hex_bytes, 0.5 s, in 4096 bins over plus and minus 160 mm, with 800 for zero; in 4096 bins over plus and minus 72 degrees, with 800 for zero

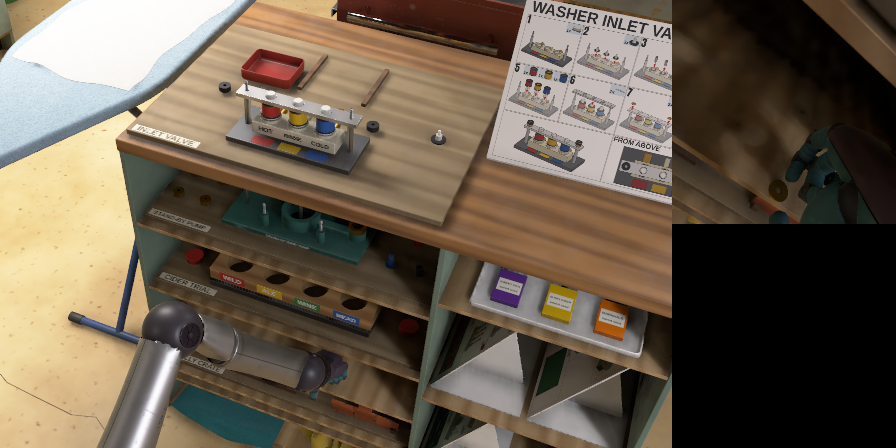R 11 1534 1114, 1 100 2, 38 -2 92, 15, tips 17 26 107, 17 68 108, 7 44 74, -10 40 66, -21 39 60. Base. Camera 1856, 2 68 73, 100 -3 0

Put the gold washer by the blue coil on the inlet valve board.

80386B8768167FB800D72800800800800800800800800800800800800800800800800800800
